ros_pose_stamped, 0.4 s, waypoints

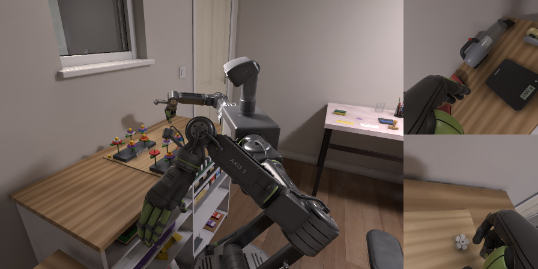R 358 -619 84, 0 0 -100, 21 -98 0, 20, tips 17 23 106, 17 72 107, 6 44 74, -10 40 66, -21 39 59. L 335 454 237, 0 0 -100, -77 -64 0, 96, tips 15 12 123, 21 -106 124, 4 -106 125, -13 -107 122, -28 -104 102. Base. Camera 297 882 637, -10 -91 -40, -99 10 1
right_pose: {position: {x: 0.3581, y: -0.6186, z: 0.0841}, orientation: {x: -0.994, y: -0.108, z: 0.001, w: 0.002}}
right_gripper: {position: 0.0202}
right_thumb: {thumb_x: 0.0167, thumb_y: 0.0226, thumb_z: 0.1060}
right_index: {index_x: 0.0169, index_y: 0.0718, index_z: 0.1071}
right_middle: {middle_x: 0.0060, middle_y: 0.0438, middle_z: 0.0745}
right_ring: {ring_x: -0.0098, ring_y: 0.0400, ring_z: 0.0663}
right_little: {little_x: -0.0214, little_y: 0.0387, little_z: 0.0593}
left_pose: {position: {x: 0.3349, y: 0.4541, z: 0.2366}, orientation: {x: -0.906, y: 0.424, z: 0.000, w: 0.001}}
left_gripper: {position: 0.0960}
left_thumb: {thumb_x: 0.0150, thumb_y: 0.0120, thumb_z: 0.1231}
left_index: {index_x: 0.0211, index_y: -0.1056, index_z: 0.1242}
left_middle: {middle_x: 0.0040, middle_y: -0.1062, middle_z: 0.1253}
left_ring: {ring_x: -0.0126, ring_y: -0.1069, ring_z: 0.1215}
left_little: {little_x: -0.0282, little_y: -0.1044, little_z: 0.1022}
base: {forward: 0.0000, left: 0.0000, turn_left: 0.000}

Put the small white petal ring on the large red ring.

right_pose: {position: {x: 0.3507, y: -0.6767, z: 0.0336}, orientation: {x: -0.995, y: -0.098, z: -0.002, w: -0.002}}
right_thumb: {thumb_x: 0.0168, thumb_y: 0.0221, thumb_z: 0.1059}
right_middle: {middle_x: 0.0061, middle_y: 0.0439, middle_z: 0.0739}
right_ring: {ring_x: -0.0106, ring_y: 0.0401, ring_z: 0.0659}
right_little: {little_x: -0.0210, little_y: 0.0393, little_z: 0.0589}
left_pose: {position: {x: 0.3347, y: 0.4537, z: 0.2368}, orientation: {x: -0.906, y: 0.424, z: 0.000, w: 0.002}}
base: {forward: 0.0001, left: -0.0001, turn_left: 0.000}
